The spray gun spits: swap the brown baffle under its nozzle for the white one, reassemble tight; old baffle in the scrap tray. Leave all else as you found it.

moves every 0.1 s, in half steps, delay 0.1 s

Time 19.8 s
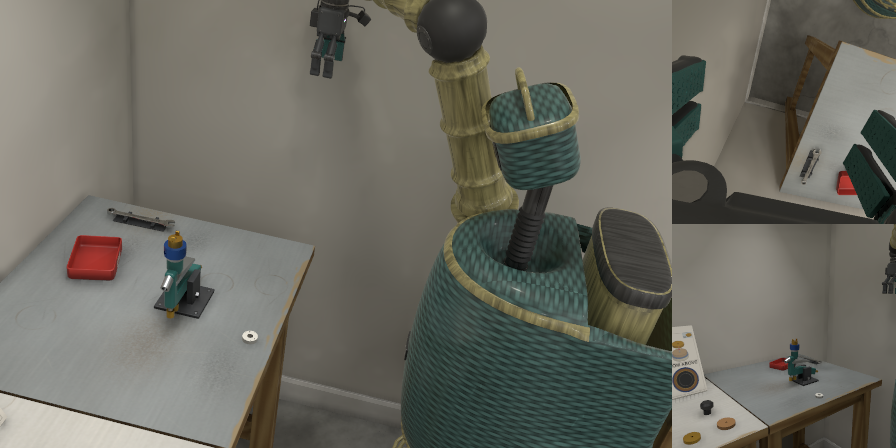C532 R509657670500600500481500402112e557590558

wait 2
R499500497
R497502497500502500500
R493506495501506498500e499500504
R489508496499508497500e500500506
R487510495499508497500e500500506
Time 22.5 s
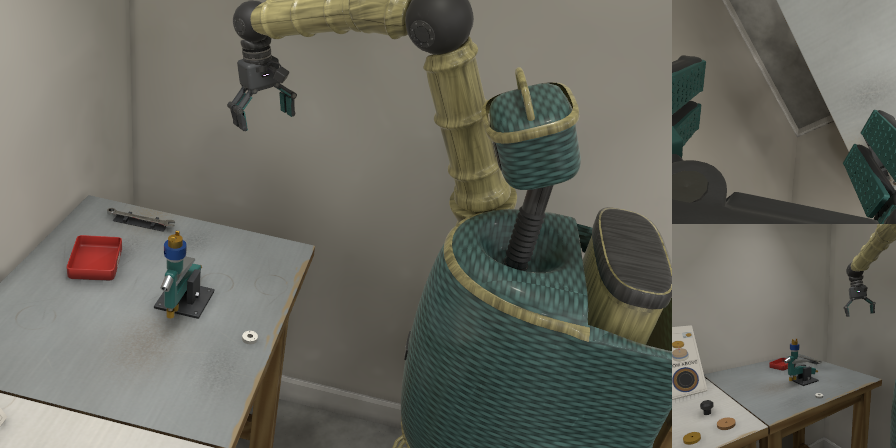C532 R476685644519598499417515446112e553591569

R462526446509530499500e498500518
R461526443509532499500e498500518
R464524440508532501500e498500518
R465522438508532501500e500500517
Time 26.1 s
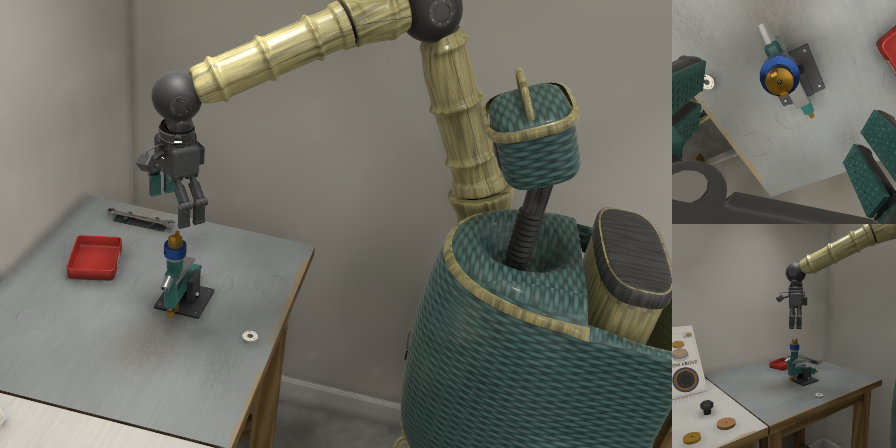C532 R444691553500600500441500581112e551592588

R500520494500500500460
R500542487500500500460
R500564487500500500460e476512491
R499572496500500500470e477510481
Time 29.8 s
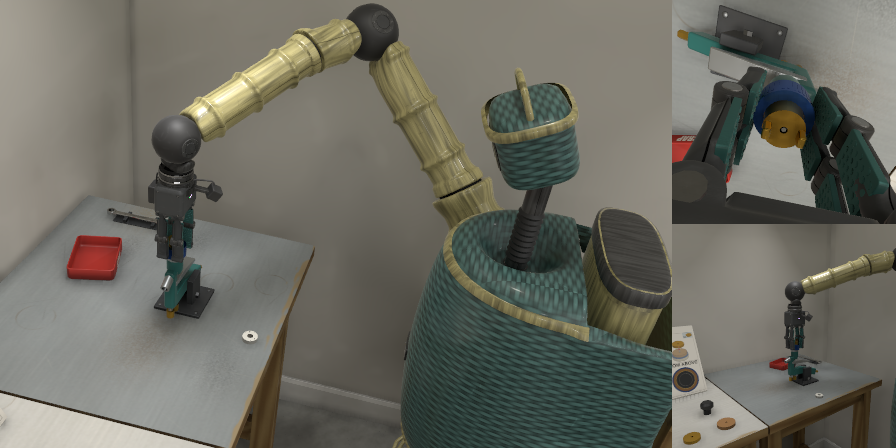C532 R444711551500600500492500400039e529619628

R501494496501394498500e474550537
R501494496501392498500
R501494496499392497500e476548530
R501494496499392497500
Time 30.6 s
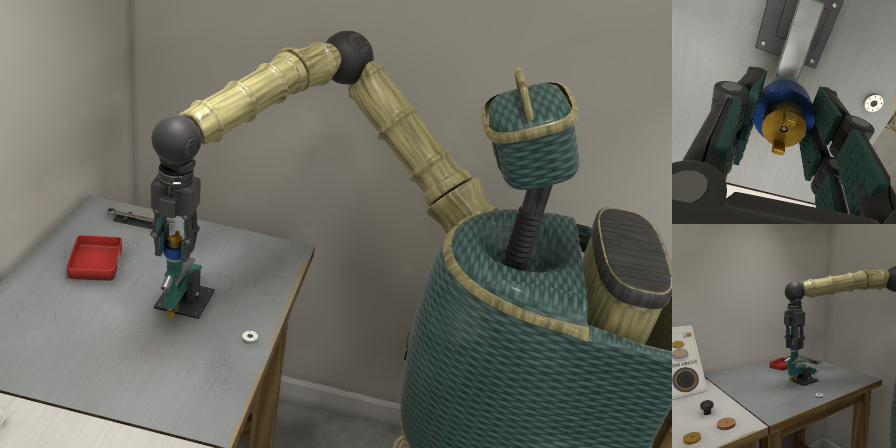C532 R444711551500600500600501494039e520639642

R499492496499392497500e481542517
R499492496499392497500e483538513
R499492496499392497500e483538511
R501492496499392497500e484538509
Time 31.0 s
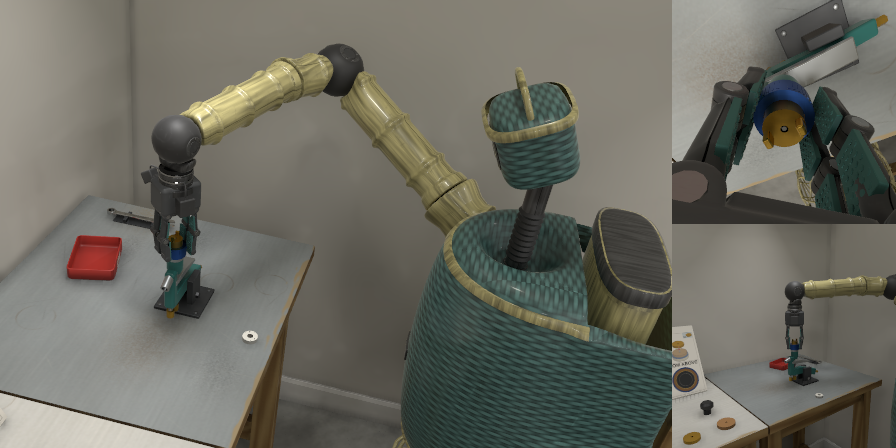C532 R444711551500600500574500567039e516649646

R501492496499392497500e485536507
R499490496500392500500e485532505
R499490496500392500500e485532505
R499490496500392500500e486530503
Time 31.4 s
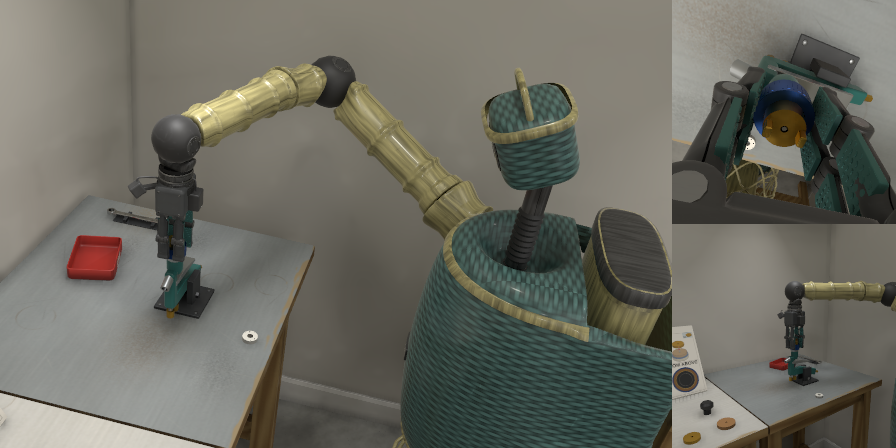C532 R444711551500600500503500600039e513657649

R499490496500392500500e488528504
R499490496500398500500e489526502
R499490496500436500500
hold
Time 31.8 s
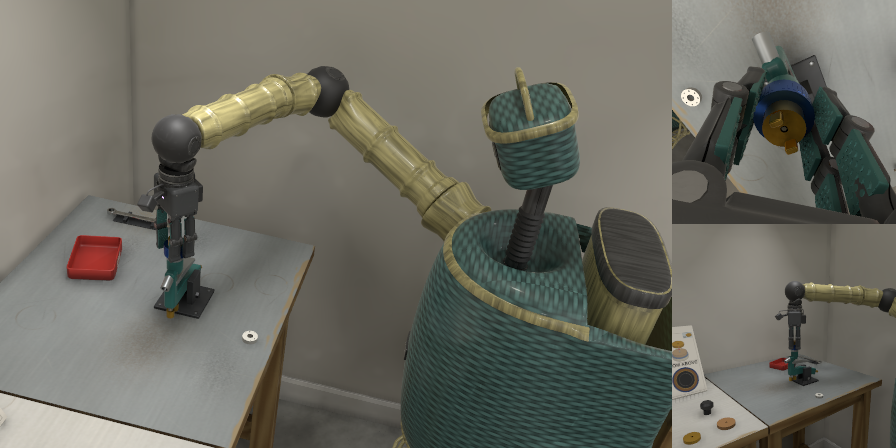C532 R444711551500600500434500576039e510664650

hold
hold
R501494496500500500513
R501498496500508500500
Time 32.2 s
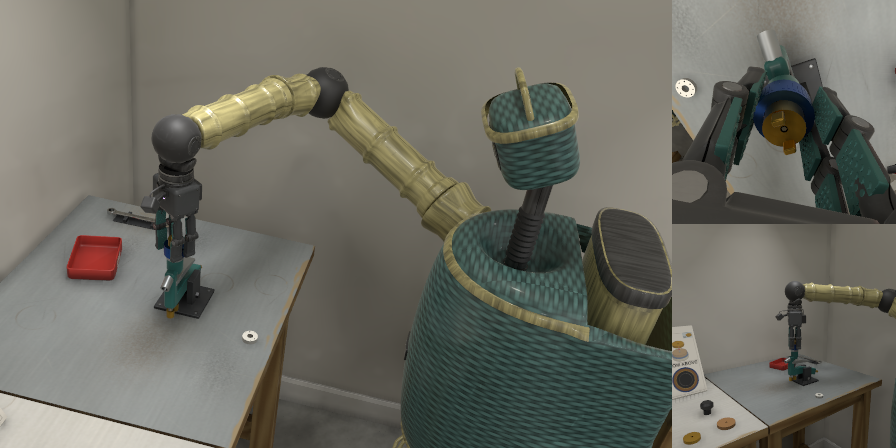C532 R444711551500600500431500573040e510665650

R501504496500546500500e503488497
R501506498500584500500
R501502498500604500500e510472495
R501498498500608500500
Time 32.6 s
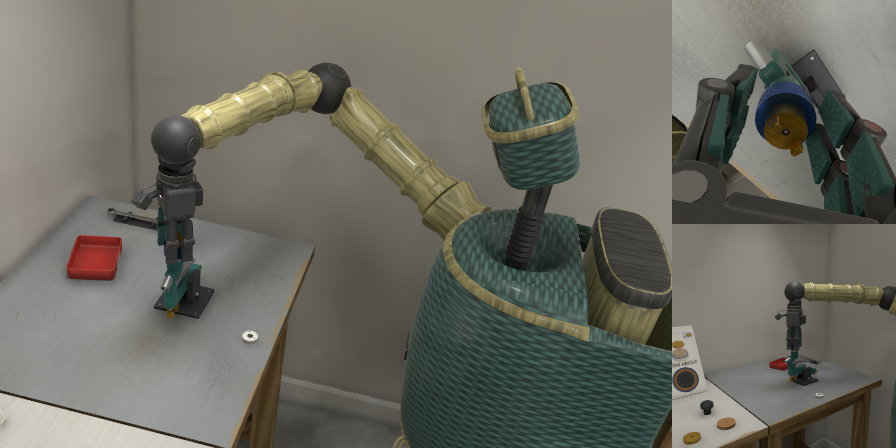C532 R444711551500600500467500594053e511662649

R500500500500608500500e513468494
R500500500500608500500
R501500498501608503500e513466492
R501498498501606503500
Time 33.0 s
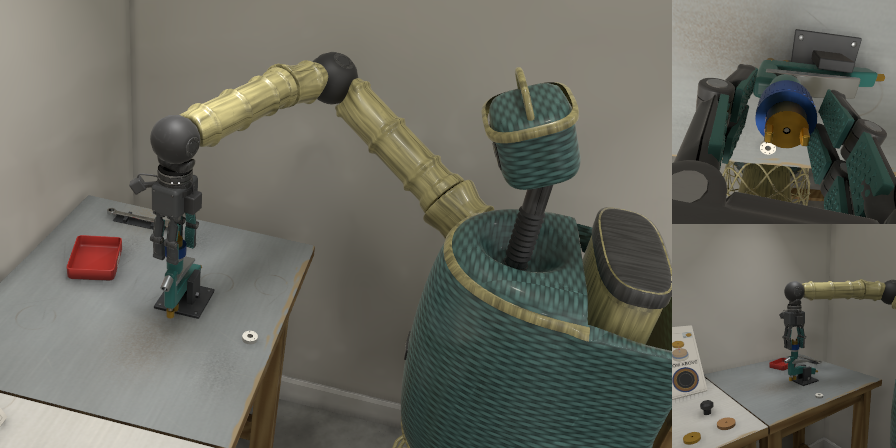C532 R444711551500600500545500589053e513654648

R500498500500606500500e517464489
R502498501500608500500e517464489
R500500500500608500500
R500500500502608501500e517460483
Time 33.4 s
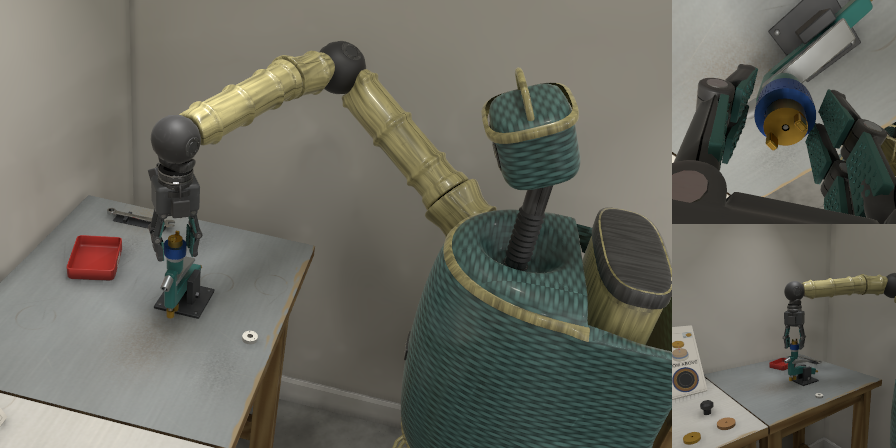C532 R444711551500600500595500530053e516647645

R500498500502608501500
R500498500499608502500e519458482
R500498500501608503500
R502500501502606501500e520456475
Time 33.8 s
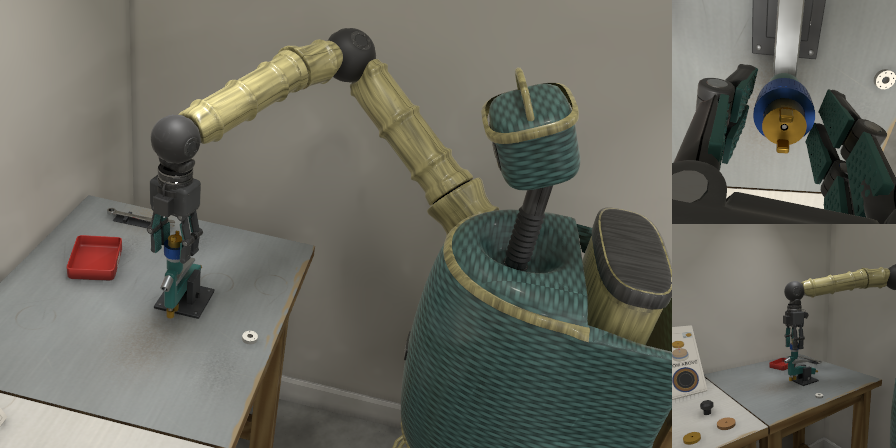C532 R444711551500600500588500452053e520638641

R501500498500606500500
R500500500500608500500e521456471
R500498500502608501500
R500498500502608501500e524452462
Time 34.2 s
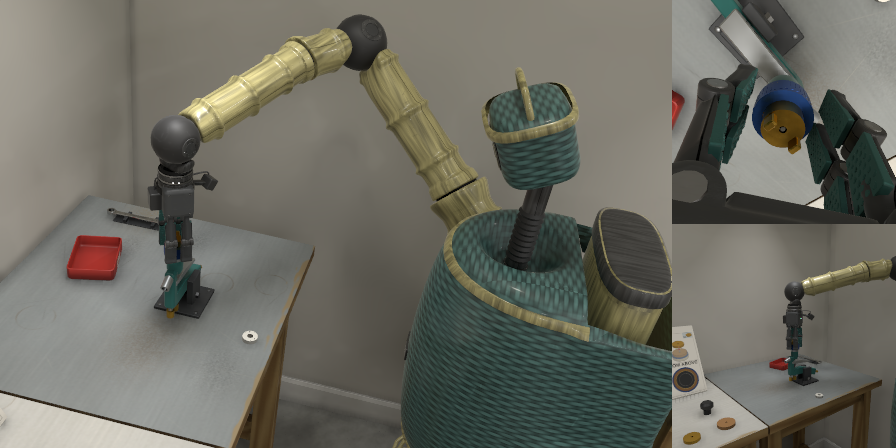C532 R444711551500600500527500404053e525628635

R501498498501608503500
R500500500499608502500e526454456
R502498501500608500500
R500500500502608501500e524454445
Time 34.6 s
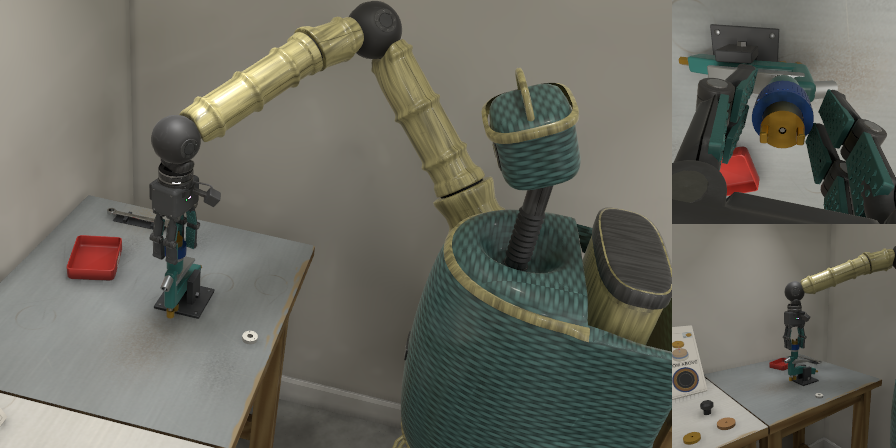C532 R444711551500600500449500414053e530617626

R500498500502606501500
R500500500502606501500e528454436
R500498500501608503500
R501500498501608503500e527458425
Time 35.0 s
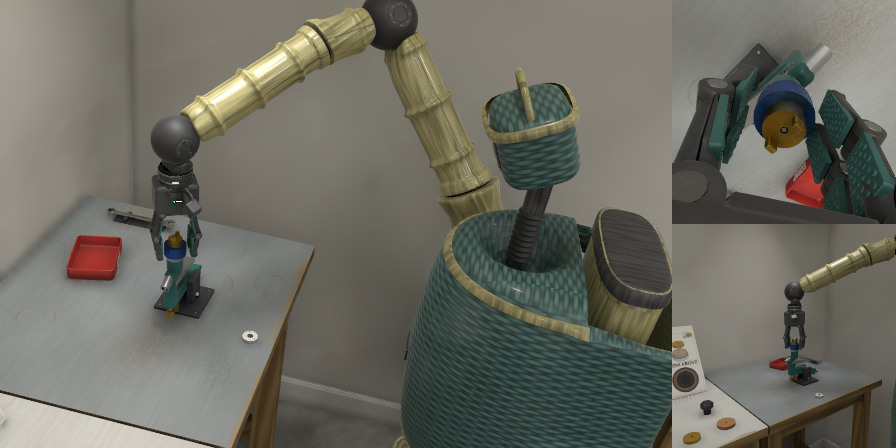C532 R444711551500600500403500476053e535607613

R501498498500608500500
R500500500500606500500e526466418
R499500502502606501500e527470414
R502500501502600501500
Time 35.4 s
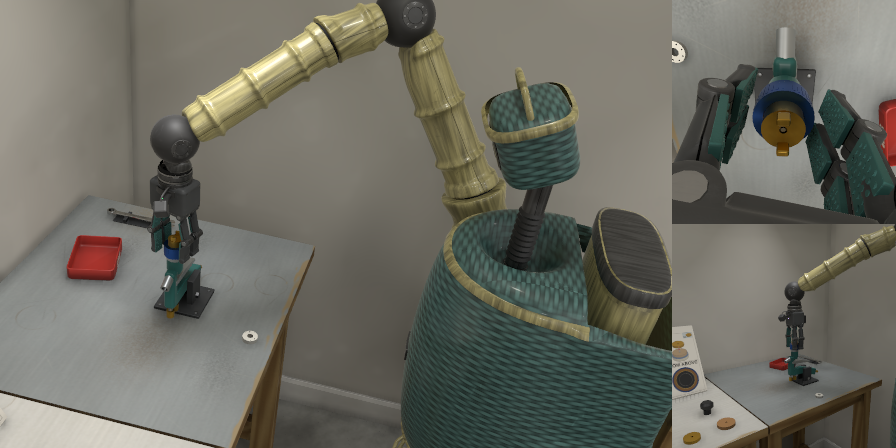C532 R444711551500600500415501553053e541599595

R500498500502564501500
hold
hold
hold
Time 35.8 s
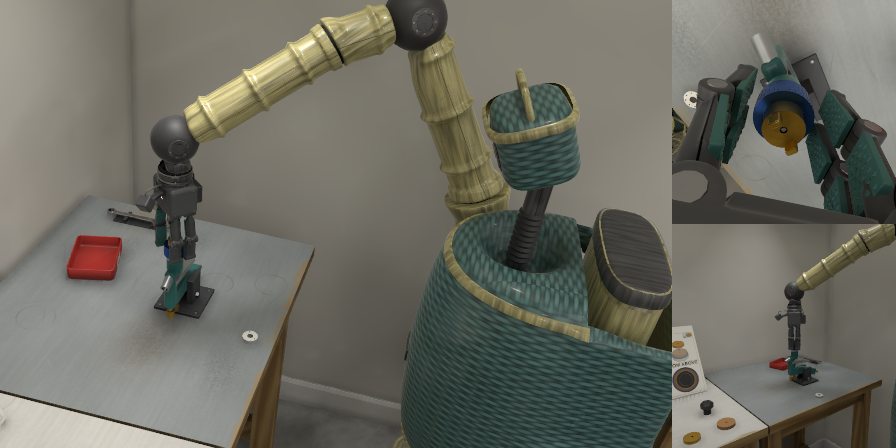C532 R444711551500600500441500581053e544596583

R501500498499500502460
R501500498499500502460
R502500501500500500460
R500500500500500500460
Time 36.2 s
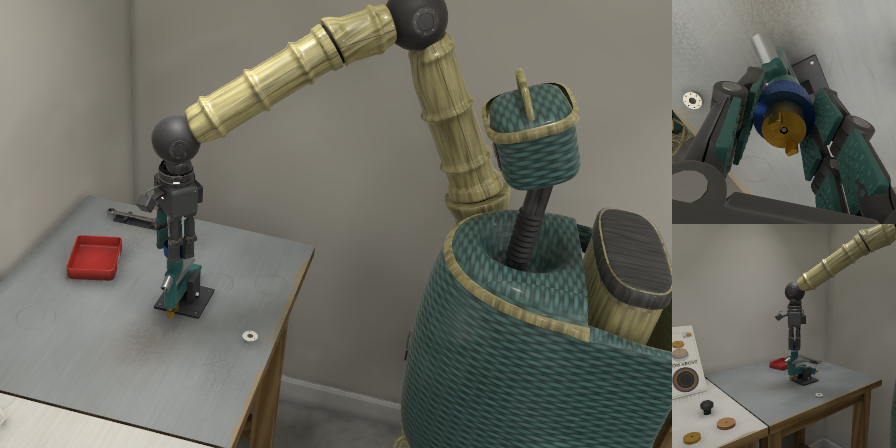C532 R444711551500600500441500581040e544595583

R500500500500492500500e495502513
R500500500501454498500e487510546
R500498500501414498500
R502498501498396499500e476528589
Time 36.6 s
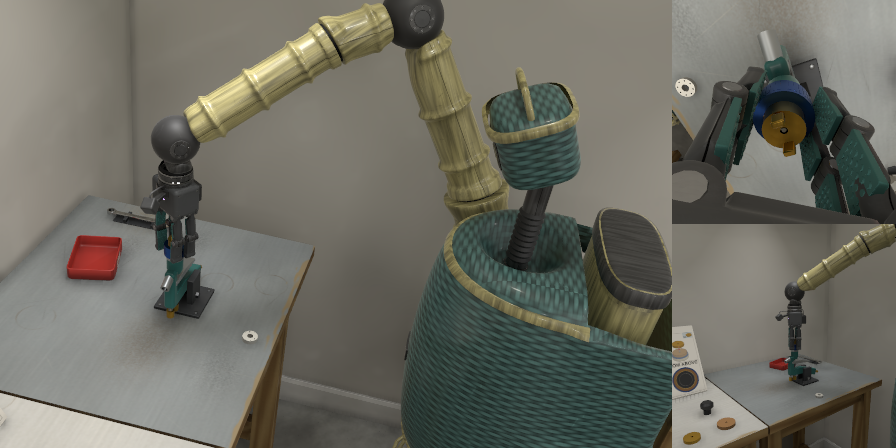C532 R444711551500600500425500566040e543596587

R502498501498392499500e473536597
R502498501499392497500
R500498500499392497500e469544585
R500498500499392497500
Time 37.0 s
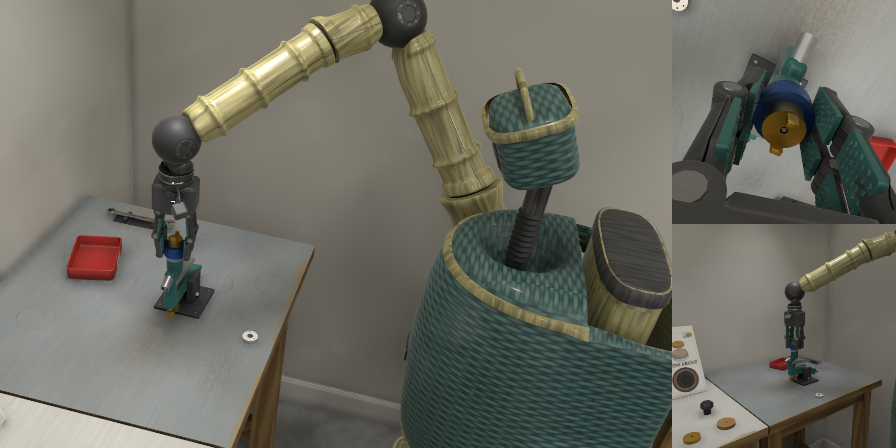C532 R444711551499600500400499492040e539603605

R500498500499392497500e468550576
R502498501499394497500
R502496501499394496500e469552561
R503496499501392496500
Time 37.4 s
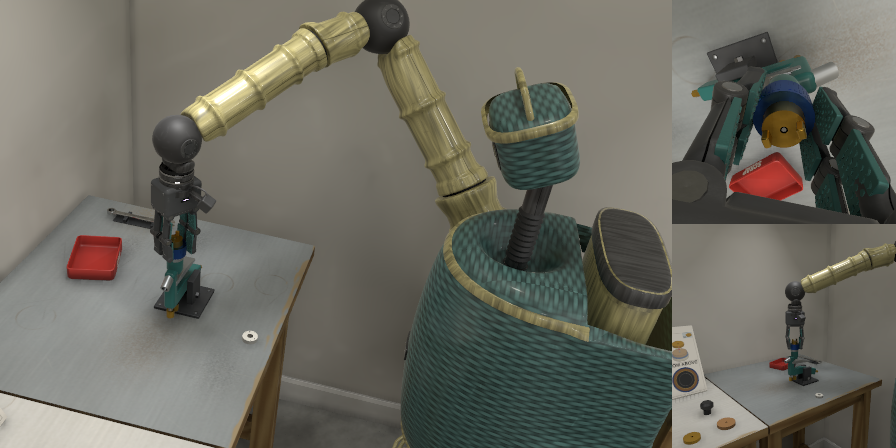C532 R444711551499600500436499423040e533612621

R503496499501392498500e471554551
R503496499501392498500
R502496501501392498500e472552541
R503496499501392498500
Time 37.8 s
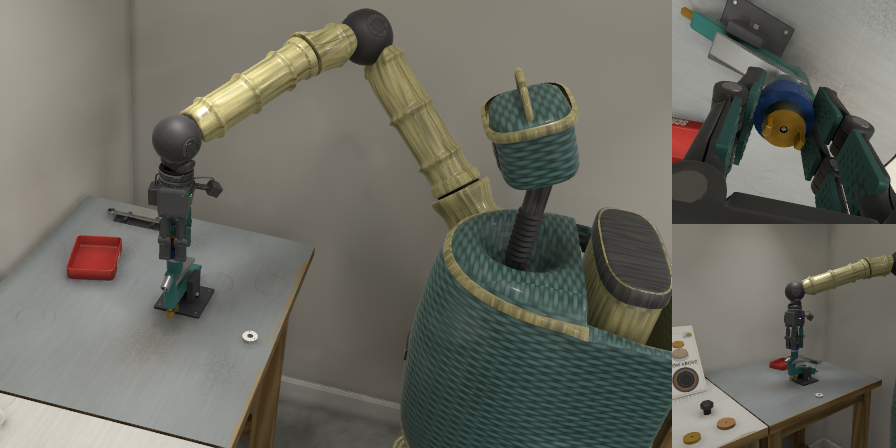C532 R444711551499600500511500401040e527623632

R502496501501392498500e476548532
R502494501501392498500
R502494501501392498500e478546526
R502494501501392498500
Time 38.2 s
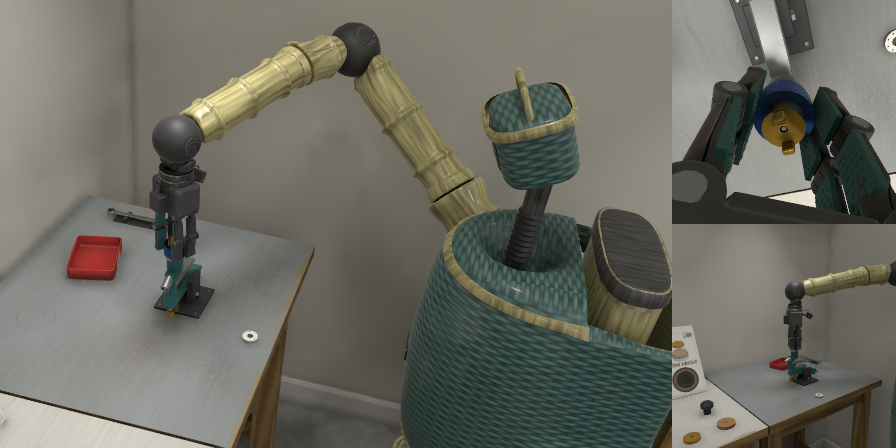C532 R444711551499600500579500439040e523634640

R502494501501394498500e480544520
R502494501501392498500
R502494501501392498500e482540515
R502494501501392498500
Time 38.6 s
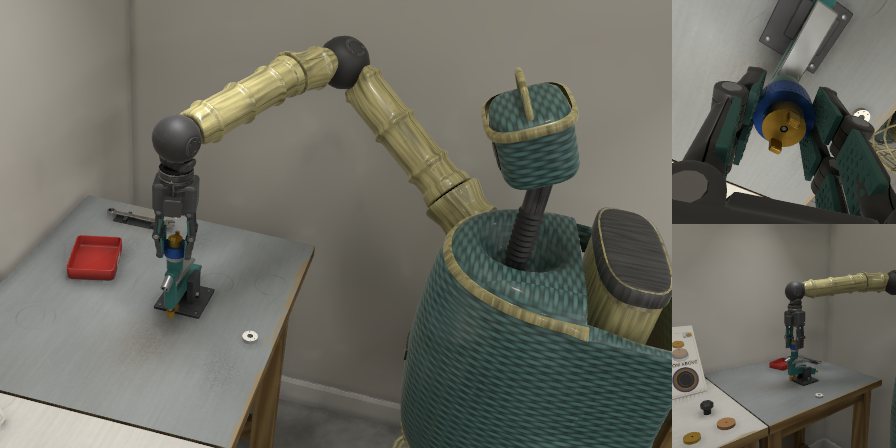C532 R444711551500600500599501514040e518643645

R502492501501392498500e483540513
R502492501501392498500e483540511
R502492501501392498500e484536509
R502492501501392498500e487532508
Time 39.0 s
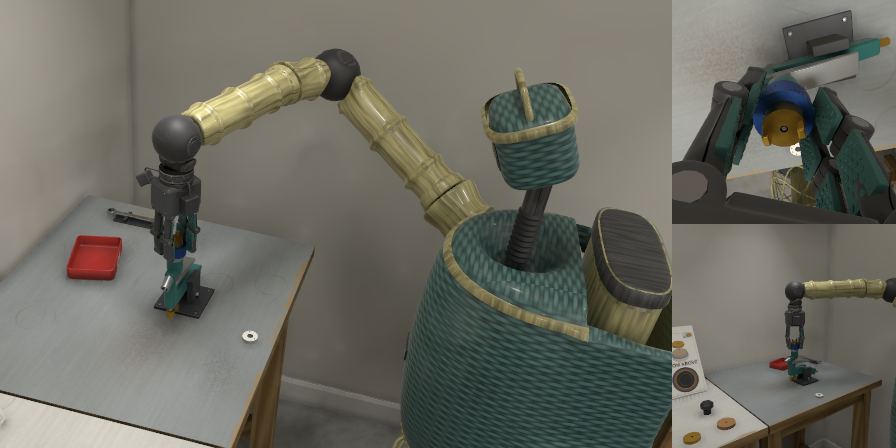C532 R444711551500600500559500581040e515652648

R502492501501392498500e487530506
R502492501501392498500e486530503
R502492501501392498500e486530503
R502490501501392498500e489528502
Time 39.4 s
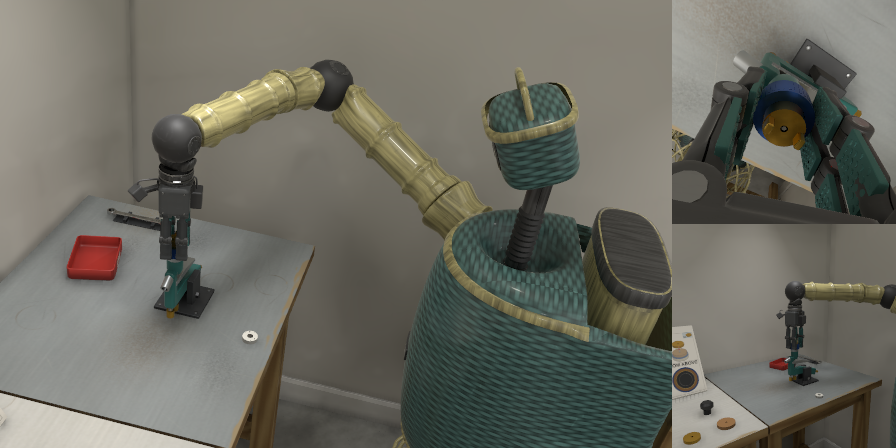C532 R444711551500600500483500599039e512660650

R502490501501400498500e489524500
R502490501500436500500e494514500
hold
hold
